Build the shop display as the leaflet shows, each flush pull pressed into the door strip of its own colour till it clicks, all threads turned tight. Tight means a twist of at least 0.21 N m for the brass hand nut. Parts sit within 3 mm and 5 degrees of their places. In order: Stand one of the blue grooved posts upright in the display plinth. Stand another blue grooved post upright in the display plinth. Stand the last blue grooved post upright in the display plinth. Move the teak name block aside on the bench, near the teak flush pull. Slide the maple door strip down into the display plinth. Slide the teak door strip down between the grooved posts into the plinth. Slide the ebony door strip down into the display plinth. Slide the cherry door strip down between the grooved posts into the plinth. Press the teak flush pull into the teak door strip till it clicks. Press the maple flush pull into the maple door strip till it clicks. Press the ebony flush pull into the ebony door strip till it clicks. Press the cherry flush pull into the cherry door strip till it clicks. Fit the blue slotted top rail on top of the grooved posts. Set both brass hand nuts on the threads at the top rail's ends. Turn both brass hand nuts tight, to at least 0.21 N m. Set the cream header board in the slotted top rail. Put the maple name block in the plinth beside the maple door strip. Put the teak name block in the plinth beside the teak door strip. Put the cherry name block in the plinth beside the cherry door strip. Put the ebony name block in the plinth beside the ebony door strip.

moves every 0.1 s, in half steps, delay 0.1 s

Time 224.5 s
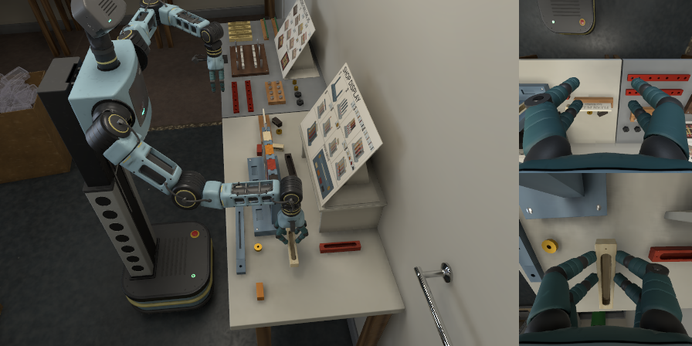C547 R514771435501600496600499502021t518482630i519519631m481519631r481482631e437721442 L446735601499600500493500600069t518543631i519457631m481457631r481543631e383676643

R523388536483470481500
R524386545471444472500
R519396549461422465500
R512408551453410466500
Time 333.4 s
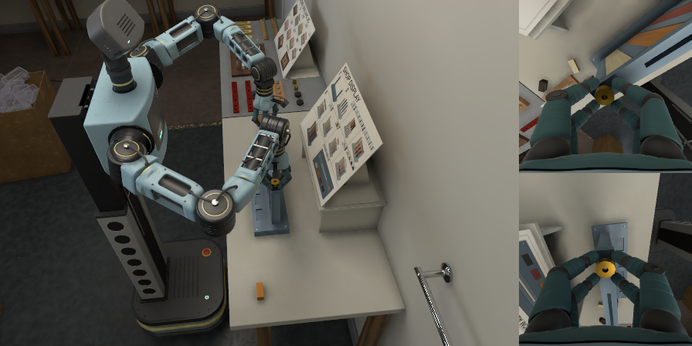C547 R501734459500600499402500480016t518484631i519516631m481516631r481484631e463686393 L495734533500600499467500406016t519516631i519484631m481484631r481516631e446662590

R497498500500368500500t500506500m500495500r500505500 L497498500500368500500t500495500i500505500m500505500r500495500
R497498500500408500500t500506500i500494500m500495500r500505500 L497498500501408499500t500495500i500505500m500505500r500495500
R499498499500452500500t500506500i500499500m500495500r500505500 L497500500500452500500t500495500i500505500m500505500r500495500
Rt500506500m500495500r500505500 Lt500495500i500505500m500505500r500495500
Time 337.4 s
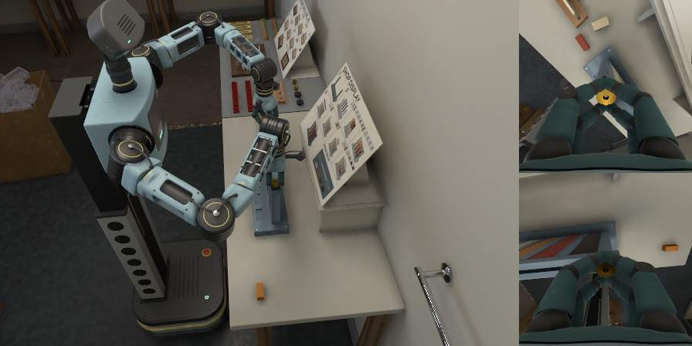C547 R501734459500600500513500401000t519495630i519506630m481505630r481495630e462695395 L495734533500600500592500460000t519506630i519496630m481495630r481505630e446670591

R497498500500362500500t500487501i500511501m500513501r500488501 L497496500500364500500t499512501i500486501m500487501r500513501e504490493
R499500499500360500500t500491500i500509500m500510501 L497500500500362500500t500507501i500489501r500511501
R499500499500360500500t500498500i500503500m500504500r500497500 L497500500500360500500t500502500i500495500m500497500r500504500
R499498499500360500500m500500501 L499500499500360500500t500499500i500500501r500500501
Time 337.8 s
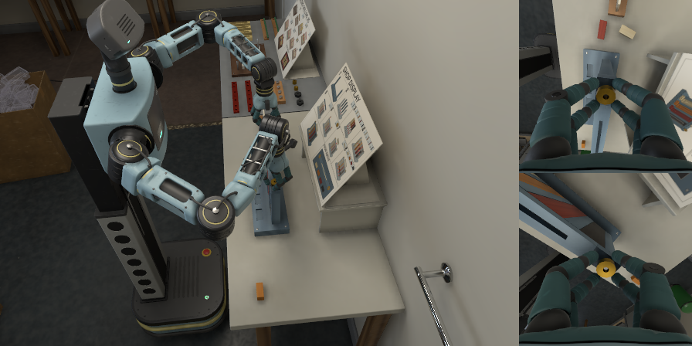C547 R501734459500600500582500443019t519482631i519517631m481518631r481483631e463693394 L495734533500600500592500540019t518517631i519482631m481483631r481518631e446668591

R497498500500360500500t500502500i500498500m500498500r500501500 L497498500500360500500i500502500m500501500r500498500e503492494
R497498500500362500500e503488500 L497498500500360500500
R497498500500362500500i500499500 L497498500500360500500
R499498499500362500500 L497498500500362500500
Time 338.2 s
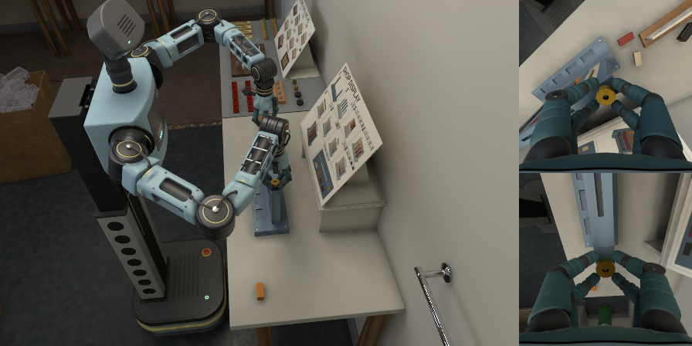C547 R501734459500600500598500522016t519484631i519516631m481516631r481484631e463691394 L495734533500600500532500595016t518516631i519484631m481484631r481516631e446667591

R497500500500360500500 L497500500500362500500
R497500500500360500500e503488500 L497500500500362500500
R497498500500360500500 L497498500499360501500
R499498499500362500500 L497498500499360501500e503490494
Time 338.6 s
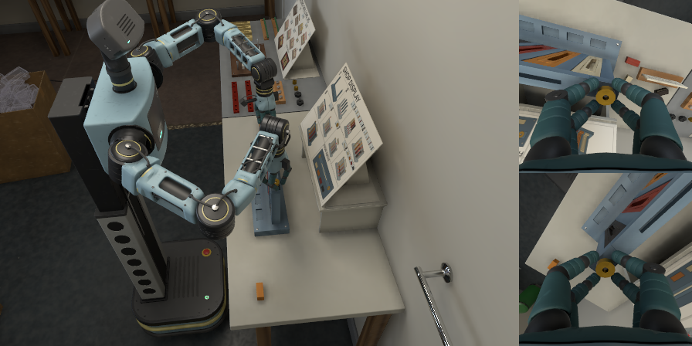C547 R501734459500600500549500587016t519484631i519516631m481516631r481484631e463690393 L495734533500600500452500588016t518516631i519484631m481484631r481516631e446667591

R499498499500362500500 L497498500500360500500
R499498501500362500500 L497500500500362500500
R497500500500360500500 L499498499500362500500
R497500500499360499500 L499498501500362500500e500490497
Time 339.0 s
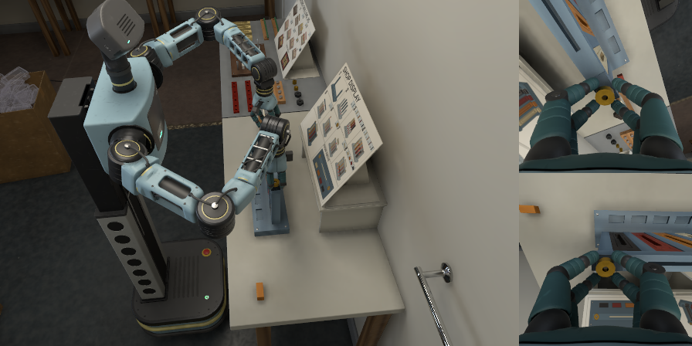C547 R501734459500600500469499595016t519484631i519516631m481516631r481484631e463689393 L495734533499600500403500523016t518516631i519484631m481484631r481516631e446666590

R497500500499360499500 L499498501500360500500
R497498500499362499500e503486500 L497498500500360500500
R497498500500362500500 L497498500500360500500
R499498499500362500500 L497500500501362499500
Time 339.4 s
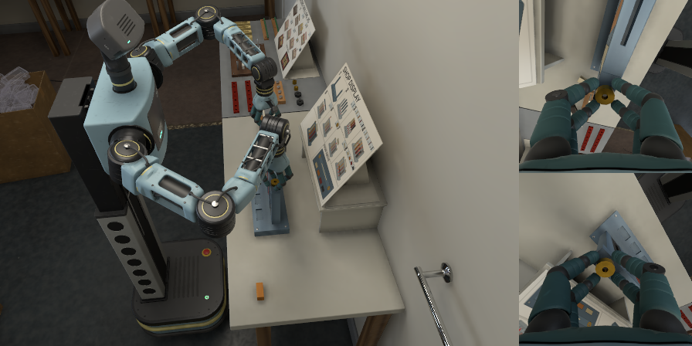C547 R501734459500600500409500541016t519484631i519516631m481516631r481484631e463687393 L495734533500600499418499443016t518516631i519484631m481484631r481516631e446664590

R497498500500360500500 L497500500501362499500e501490496
R497498500500360500500 L497500500500362500500
R497498500500360500500t500505500i500495500m500495500r500505500 L499498499500360500500t500495500i500505500m500505500r500496500
R497500500500362500500 L497498500500360500500e503486491
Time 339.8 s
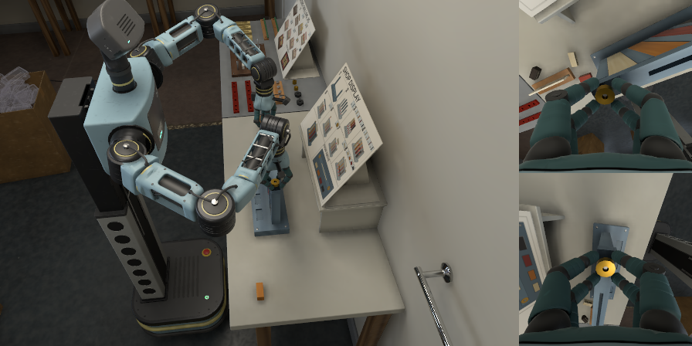C547 R501734459500600500408500460015t519485631i519515631m481515631r481485631e463686393 L495734533500600500486500401014t518515631i519484631m481484631r481516631e446663590

R497500500500386500500i500495500m500495500r500505500 L497498500500386500500t500495500i500505500r500496500
R499498499501430499500t500505500i500495500m500494500r500505500 L497498500500430500500t500495500i500505500m500505500r500495500
R499498499t500505500i500495500m500495500r500505500 Lt500495500i500505500m500505500
Ri500495500m500495500r500505500 Lt500495500i500505500r500496500
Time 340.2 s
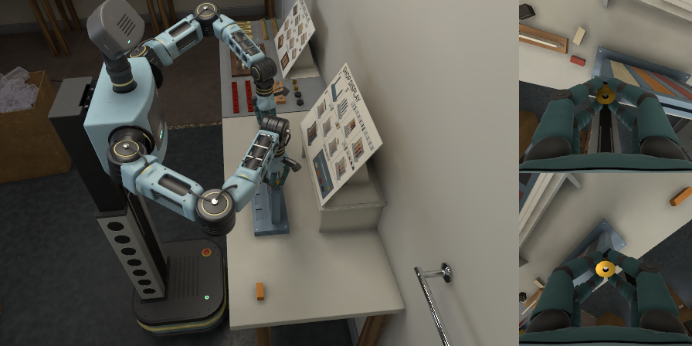C547 R501734459500600500440500420002t519491631i519509631m481509631r481491631e463686393 L495734533500600500537500407003t518509631i519490631m481490631r481510631e446661589

Rt500505500i500495500m500495500r500505500 Lt500495500i500505500m500505500r500495500
Rt500503499i500494498m500494498r500506498 Li500505500m500504500
R497500500500526500500t500507497i500489495m500488495r500511495 L497498500501526499500t500498499i500502499m500501500r500499500
R497500500500570500500t500507497i500489495r500511495 L496500499501570499500t500494497i500508496m500507497r500494497
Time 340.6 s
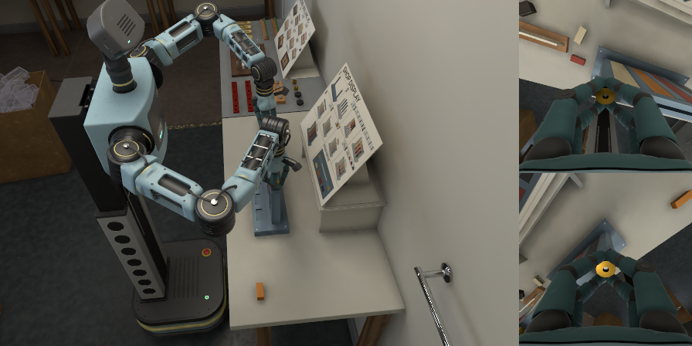C547 R501734459500600500434500425000t519494631i519506631m481506631r481494631e463686393 L495734533500600500530500405000t519507632i519492632m481493632r481508631e446661589

R497498500500610500500e503500506 L496500499500610500500t500490496i500513494m500512495r500489495
R497498500500632500500i500490495m500490495r500509495 L496500499500632500500t500490496i500515493m500513494r500487494
R497498500500638500500t500506497i500489495m500489494r500510495 L497498500500638500500t500490496i500516493m500513494r500487494e501510501
R497498500500638500500t499507497m500487494r500511495 L497498500500638500500
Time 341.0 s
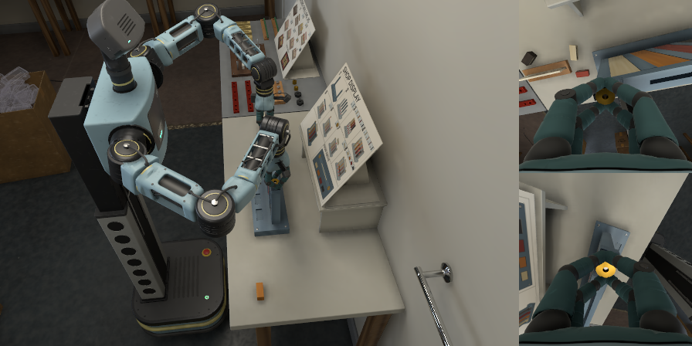C547 R501734459500600500402500481000t519496630i519504630m481504631r481497630e463687393 L495734533500600500465500406000t519504631i519493632m481495631r481507631e446663590

R497496500500638500500i500489494 L497498500500638500500
R497496500499640501500r500510495e503502506 L497498500499640501500e503508500
R497498500500640500500i500488494 L497498500499640501500r500487494
R497498500500640500500r500511494 L497498500500640500500
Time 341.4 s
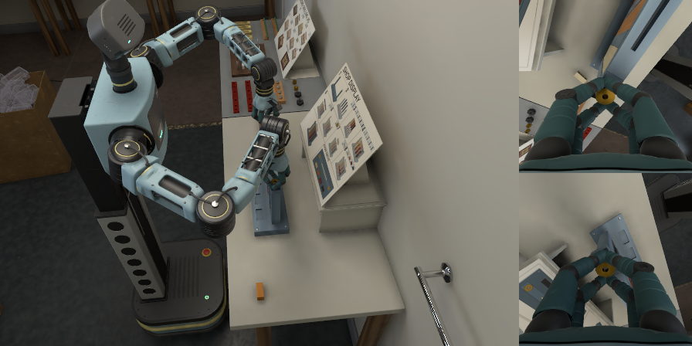C547 R501734459500600500420500560000t519497630i519503630m481504631r481497630e463688393 L495734533500600500407500463000t519504631i519493632m481495631r481507631e446664590

R497498500500638500500 L496498499499638499500e503510500
R499498499500640500500 L496498499500638500500
R499498499500640500500t499508496m500487493 L496498499500638500500
R497498500500640500500e502504504 L497498497500640500500e503506497
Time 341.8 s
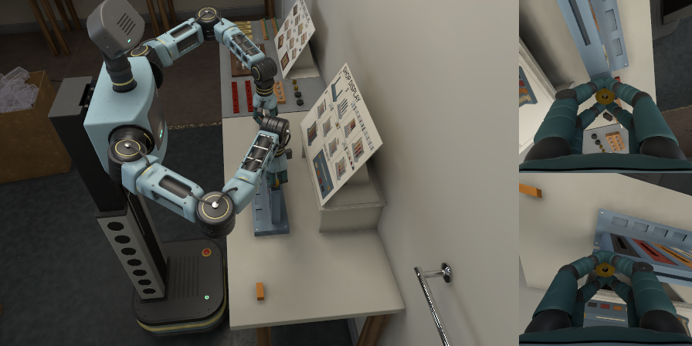C547 R501734459500600500490500600000t519496631i519503630m481504631r481498630e463689393 L495734533500600500410500543000t519504631i519493632m481495631r481507631e446666591

R497496500500638500500 L497498497500640500500
R497496500500638500500 L496498499500640500500
R497496500500640500500 L496498499500640500500e503504497
R497498500501640499500 L496498499500640500500
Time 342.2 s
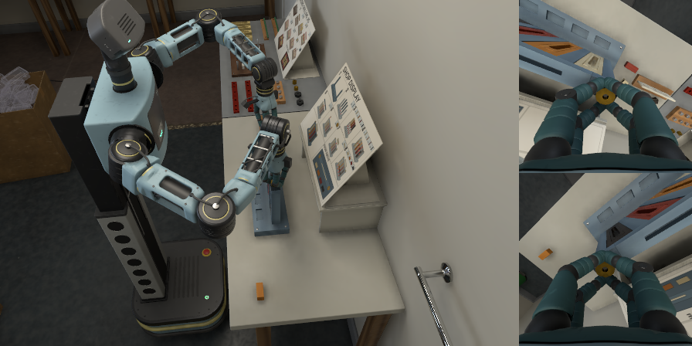C547 R501734459499600500567501574000t519496631i519503630m481503631r481497630e463690394 L495734533499600500471500596000t519504631i519493632m481495631r481507631e446667591

R497498500501640499500 L496498499500638500500
R497496500501638499500e500504503 L496498499500638500500e503506497
R497496500500640500500 L496498499500638500500
R497496500500640500500 L496498499500640500500
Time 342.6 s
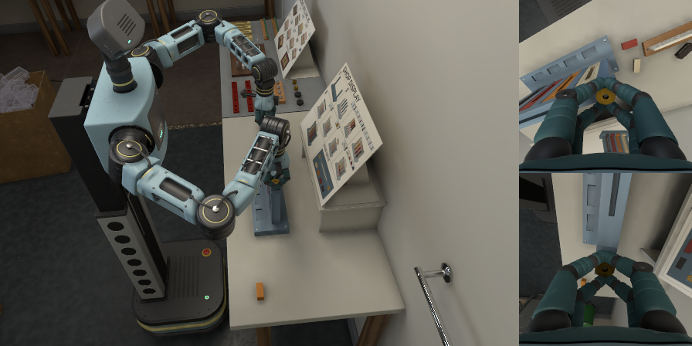C547 R501734459500600500600500501000t519495631i519503630m481503631r481497630e463692394 L495734533499600500551500586000t519504631i519493632m481495631r481507631e446668591

R496496502500640500500 L496498499500640500500e503502497
R497496500500638500500 L497498500499640499500
R497496500500638500500 L497498500500640497500
R497496500500640500500e502506504 L497498500500640497500
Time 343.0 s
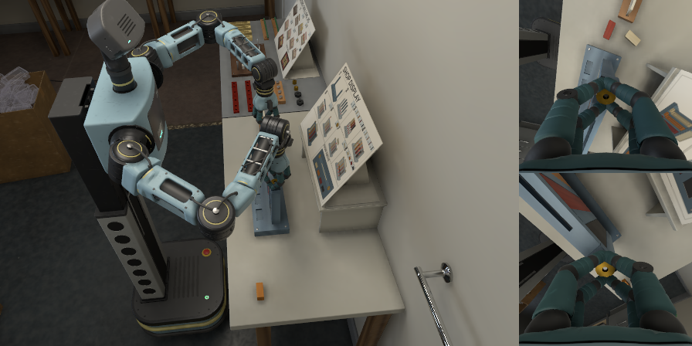C547 R501734459500600500568500427000t519496630i519503631m481504631r481498630e462694394 L495734533500600500598500520000t520501630i519495632m481495631r481507631e446669591

R499496501499640499500 L497498500501638499500e501502499
R499496501499640499500 L497498500500638500500
R499496501499590499500t499506497i500490495m500489494r500509495 L497498500500590500500t499496497i500512493m500510494r500488494
R499496501501502499500t499499499i500499498m500498498r500500499 L497498500500502500500t499503499i500503496m500502497r500496497
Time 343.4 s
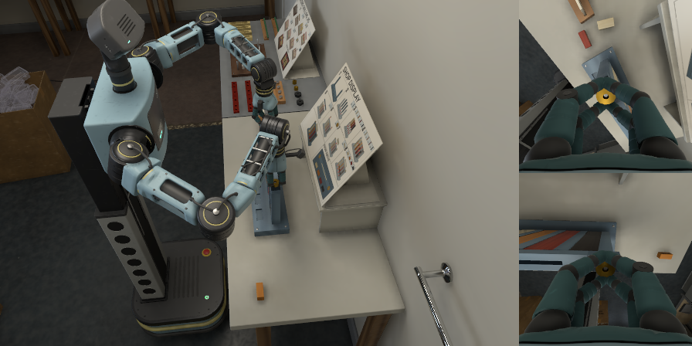C547 R501734459500600500495500400000t519496630i519503631m481504631r481498630e462695395 L495734533500600500583500444000t520502630i519495631m481495631r481507631e446670591

R497496500501420499500t499491501i500509500m500508500r500490501 L497498497500420500500t499511501i500493499m500492500r500506500e501498499
R497496500500374500500t499488501i500512500m500512500r500486501 L497496497500376500500t499514501i500489500m500489500r500509500
R499496499500360500500t499488501i500512500m500513500r500486501 L497496497500362500500t499513502i500487502m500491501r500510501e504488493
R499500499500360500500t500491500i500509500m500511500 L497498500500360500500i500489502r500508501
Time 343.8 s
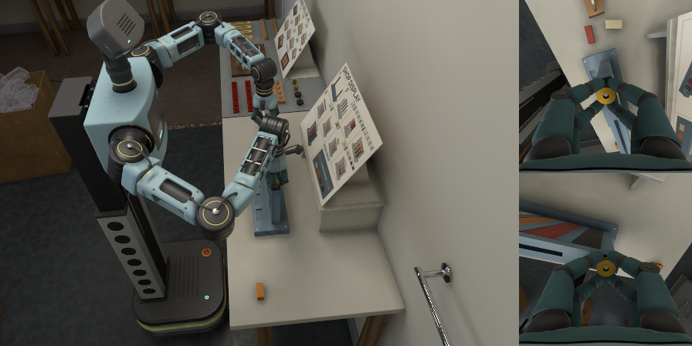C547 R501734459500600500551500414011t518486631i519513631m481513631r481487631e463694395 L495734533500600500600500500011t519514631i519487631m481487631r481514631e446669591

R499500499500360500500t500497500i500504500m500505500r500497500 L499500501500360500500t500502500i500495500r500503500
R497500500500360500500t500501500i500500501m500500501 L499498501500360500500i500499500
R497498500500360500500t500502500e501486499 L497500500500360500500i500502500r500499500e501496496
R497498500500362500500m500498500r500501500 L497498500500362500500t500499500i500502500
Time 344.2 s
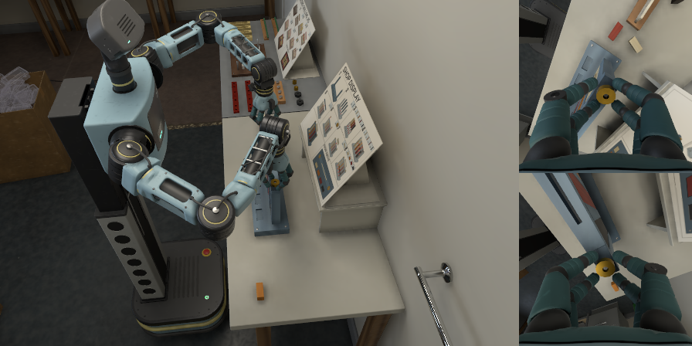C547 R501734459500600500598500481017t518484631i519517631m481517631r481483631e463692394 L495734533500600500567500574018t519516631i519483631m481484631r481517631e446669591

R499498499500362500500i500499500 L497498500500362500500
R497500500500362500500 L499500499500362500500e503492494
R497500500500360500500 L499500499500360500500
R497498500500360500500e503488500 L497500500500360500500
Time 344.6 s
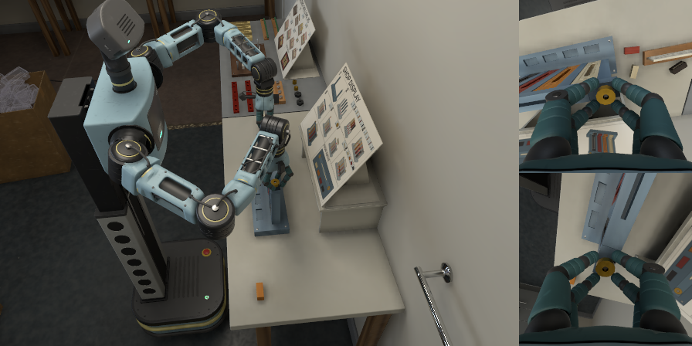C547 R501734459500600500580500559016t518484631i519516631m481516631r481484631e463691394 L495734533500600500491500600016t519516631i519484631m481484631r481516631e446667590

R499498499500360500500 L497498500500360500500
R497498500500362500500 L496498502500362500500
R499498501500362500500 L497498500500362500500e500496500
R499498501500362500500 L497498500500362500500
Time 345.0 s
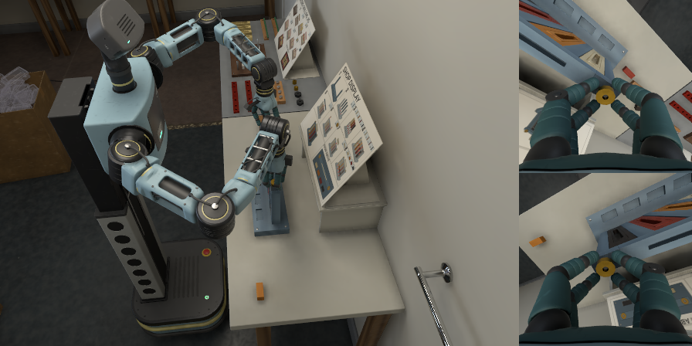C547 R501734459500600500510500599016t518484631i519516631m481516631r481484631e463689393 L495734533500600500420500560016t519516631i519484631m481484631r481516631e446666590

R497500500500360500500 L499500501499360499500e500490497
R497500500500360500500 L499500501499360499500
R497500500499360499500 L497498500499360499500
R499498499499362499500e503488500 L497498500500362500500e501490496
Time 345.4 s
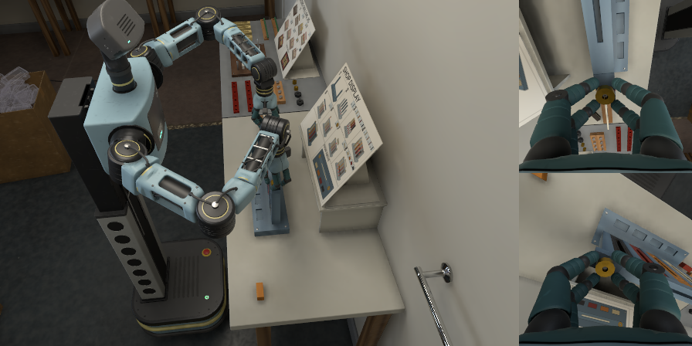C547 R501734459499600500433500574016t518484631i519516631m481516631r481484631e463688393 L495734533500600500402500481016t519516631i519484631m481484631r481516631e446665590

R497498500499362499500 L497498500500362500500
R499498499500362500500 L499498499500362500500
R497498500500360500500 L499498499500360500500e501490496
R497498500500360500500 L497498500500360500500
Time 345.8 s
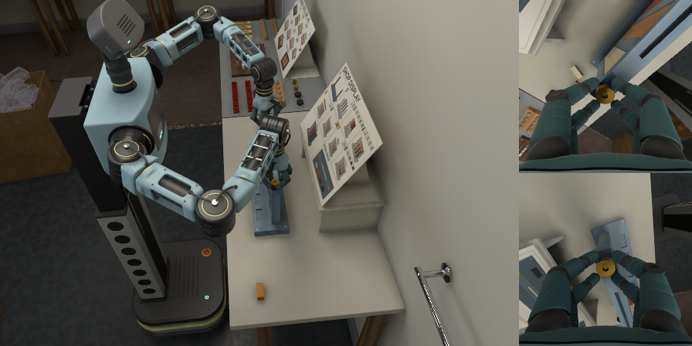C547 R501734459500600500400500501016t518484631i519516631m481516631r481484631e463687393 L495734533500600500448500415016t519516631i519484631m481484631r481516631e446663590

R497498500500362500500t500505500i500494500m500496500r500505500 L497498500500360500500t500495500i500505500m500505500r500495500
R497500500500362500500 L497500500500362500500e503492494
R497500500500386500500i500494500m500496500r500505500 L497500500500386500500t500495500i500505500m500506500r500495500
R499500499500430500500t500505500i500494500m500496500r500505500 L497498500500430500500t500495500i500505500m500506500r500495500
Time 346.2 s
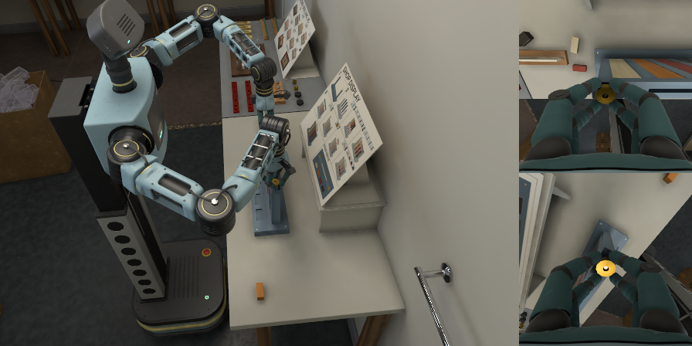C547 R501734459500600500430500428007t518488631i519511632m481513631r481488631e463686393 L495734533500600500525500403007t519511631i519488631m481489631r481512631e446662589

Rt500505500i500500499m500496500r500505500 Lt500495500i500505500m500506500r500495500
R497498500t500505500m500496500r500505500 Lt500495500i500505500m500506500r500495500
Rt500505500i500502500m500495500r500505500 L497500500t500495500i500506500r500495500
Rm500495500 Lt500496498i500506497m500506497r500494497
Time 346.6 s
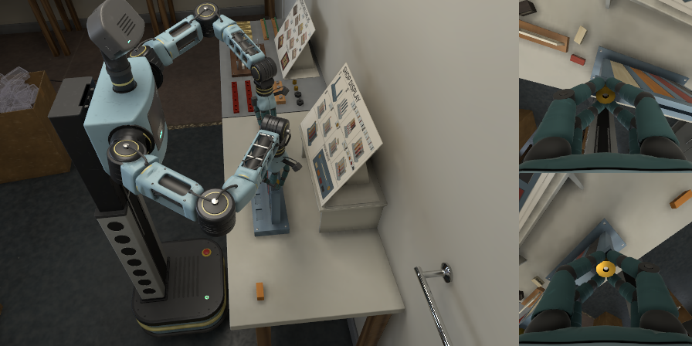C547 R501734459500600500440500420001t518493631i519510631m481509631r481493631e463686393 L495734533500600500538500407000t519507632i519492632m481493632r481508632e446661589

Rt500501500m500497500r500501500 Lt500492497i500511495m500511495r500489495
Rt500504498i500494498m500494497r500507497 Li500511495m500512495r500489495
R496498499t500508496i500488495m500489494r500512494 Lt500492497
Rt500510495i500485494m500486493r500515493
R496498499 Lm500511495
